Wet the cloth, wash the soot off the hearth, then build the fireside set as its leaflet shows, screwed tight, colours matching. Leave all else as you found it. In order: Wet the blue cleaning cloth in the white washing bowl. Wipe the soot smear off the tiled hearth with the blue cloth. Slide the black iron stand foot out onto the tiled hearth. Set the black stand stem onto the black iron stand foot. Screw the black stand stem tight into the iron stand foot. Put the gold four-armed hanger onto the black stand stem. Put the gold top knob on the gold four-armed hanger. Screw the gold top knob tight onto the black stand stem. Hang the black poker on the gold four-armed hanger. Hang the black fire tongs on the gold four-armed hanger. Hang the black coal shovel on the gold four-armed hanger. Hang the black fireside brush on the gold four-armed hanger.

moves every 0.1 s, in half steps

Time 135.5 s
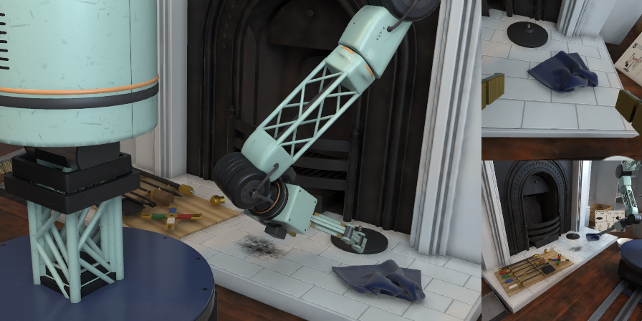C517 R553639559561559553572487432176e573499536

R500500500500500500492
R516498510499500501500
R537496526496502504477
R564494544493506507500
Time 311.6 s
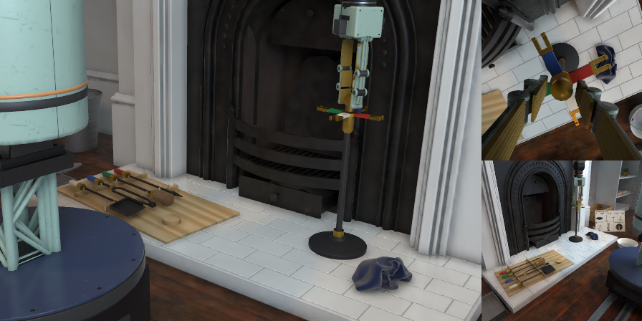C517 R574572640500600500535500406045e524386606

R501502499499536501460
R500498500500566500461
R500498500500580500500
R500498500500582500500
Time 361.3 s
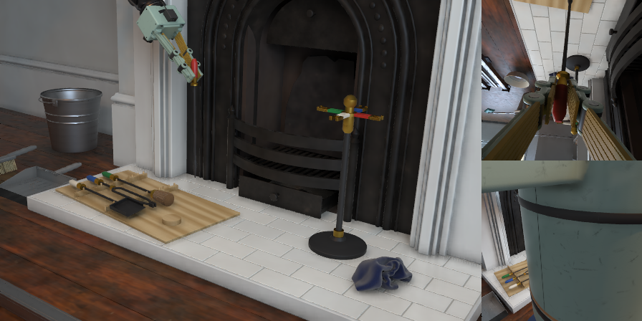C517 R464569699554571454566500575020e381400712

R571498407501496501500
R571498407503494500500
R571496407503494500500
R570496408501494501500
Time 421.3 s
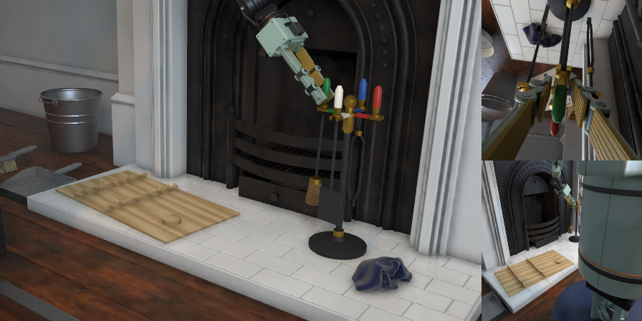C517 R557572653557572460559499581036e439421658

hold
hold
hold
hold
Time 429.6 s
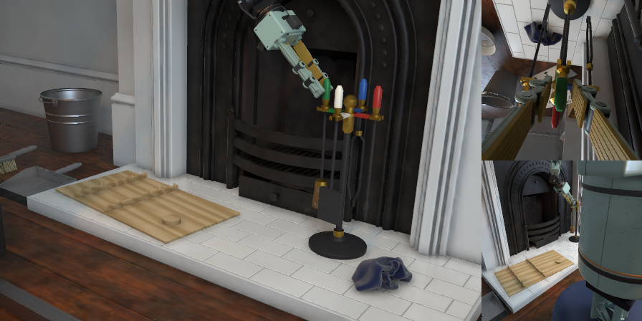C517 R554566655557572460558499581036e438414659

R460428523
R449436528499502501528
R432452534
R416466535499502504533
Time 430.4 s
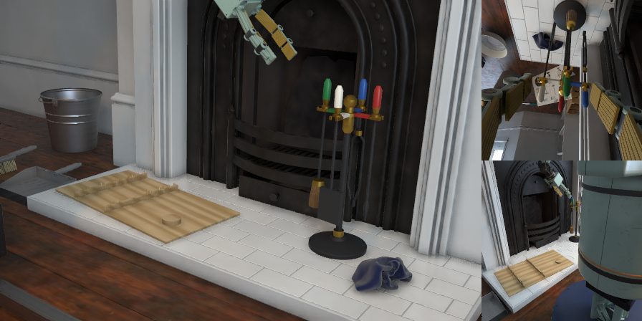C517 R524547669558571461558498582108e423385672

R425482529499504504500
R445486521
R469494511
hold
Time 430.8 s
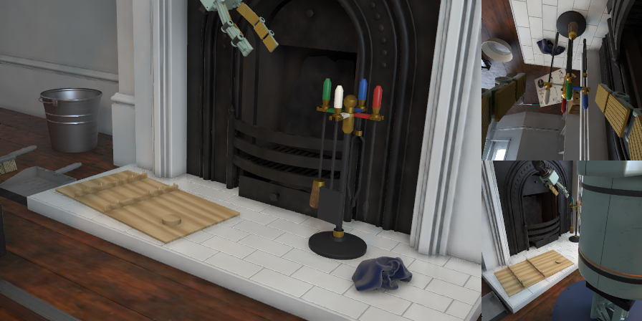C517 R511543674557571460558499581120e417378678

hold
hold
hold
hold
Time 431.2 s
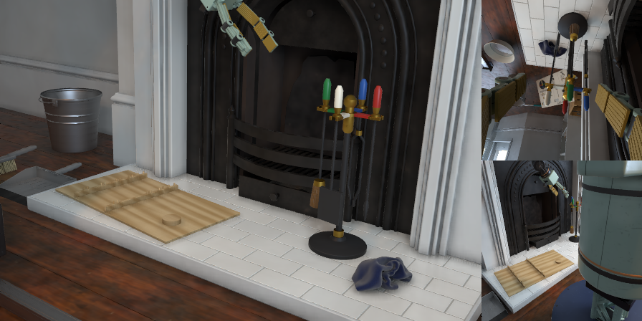C517 R511544674556572459559500581120e417379678

hold
hold
hold
hold
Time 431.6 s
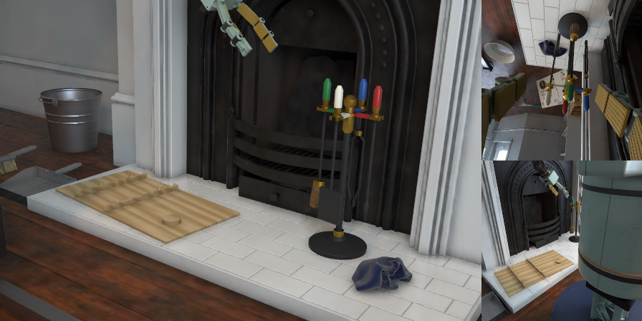C517 R511544674556572459559500581120e417379678

hold
hold
hold
hold
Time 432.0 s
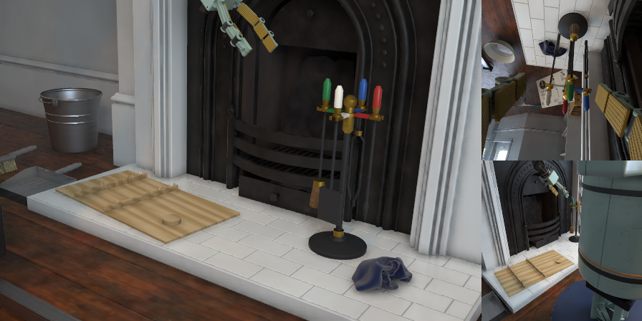C517 R511544674556572459559500581120e417379678

hold
hold
hold
hold
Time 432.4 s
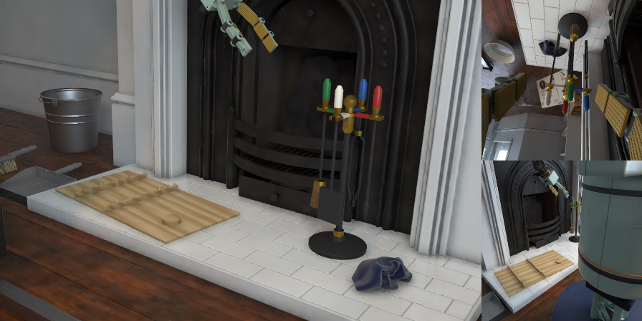C517 R511544674556572459559500581120e417379678

hold
hold
hold
hold
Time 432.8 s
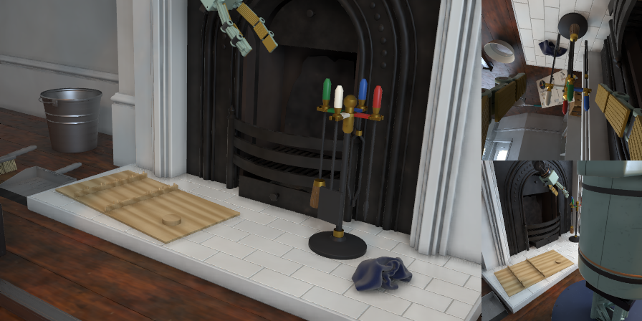C517 R511544674556572459559500581120e417379678

hold
hold
hold
hold
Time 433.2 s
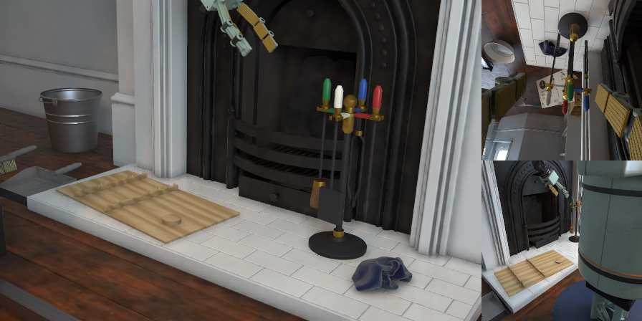C517 R511544674556572459559500581120e417379678

done
